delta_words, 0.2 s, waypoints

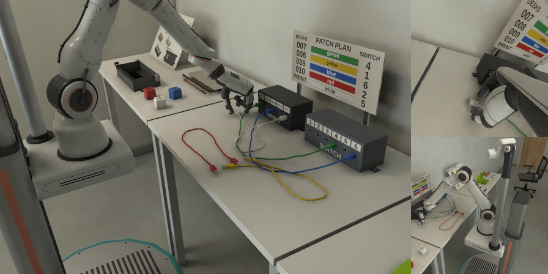R 93 637 1431, 1 99 15, 100 -1 0, 22, tips 21 36 177, 21 98 178, 9 61 105, -14 57 94, -30 56 84. Base. Camera 663, -3 47 88, 100 7 0

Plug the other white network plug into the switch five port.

R right 0 tipaway 0 open 1t499500500i500499500m500500500r500500500l500500500 B500500500
